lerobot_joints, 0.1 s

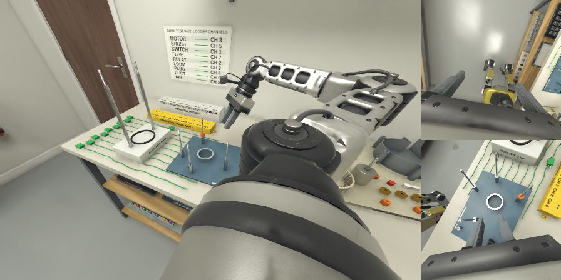R joints 87 126 -86 102 -62 80 -66, 220 -548 184, 36 30 -88, 64 -76 0, 30. L joints 156 40 -110 103 -37 104 -119, 300 164 442, 0 0 -100, 0 -100 0, 110. Torso joints 396. Base. Head -66 38. Camera 76 -79 482, 32 -72 -61, -91 -41 0
{"right_j1.pos": 87.3, "right_j2.pos": 126.1, "right_j3.pos": -85.7, "right_j4.pos": 101.7, "right_j5.pos": -62.5, "right_j6.pos": 80.0, "right_j7.pos": -66.3, "right_grip.pos": 27, "left_j1.pos": 155.9, "left_j2.pos": 40.0, "left_j3.pos": -110.1, "left_j4.pos": 103.1, "left_j5.pos": -37.1, "left_j6.pos": 103.9, "left_j7.pos": -119.2, "left_grip.pos": 100, "t1.pos": 396.0, "forward.pos": 0.0, "left.pos": 0.0, "turn_left.pos": 0.0, "pan.pos": -66.1, "tilt.pos": 37.9}

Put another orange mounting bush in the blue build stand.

{"right_j1.pos": 87.3, "right_j2.pos": 126.3, "right_j3.pos": -85.6, "right_j4.pos": 101.8, "right_j5.pos": -62.4, "right_j6.pos": 80.0, "right_j7.pos": -66.5, "right_grip.pos": 27, "left_j1.pos": 156.1, "left_j2.pos": 40.1, "left_j3.pos": -110.0, "left_j4.pos": 103.4, "left_j5.pos": -36.9, "left_j6.pos": 103.9, "left_j7.pos": -119.0, "left_grip.pos": 100, "t1.pos": 396.0, "forward.pos": -10.7, "left.pos": 0.0, "turn_left.pos": 0.0, "pan.pos": -66.0, "tilt.pos": 37.9}
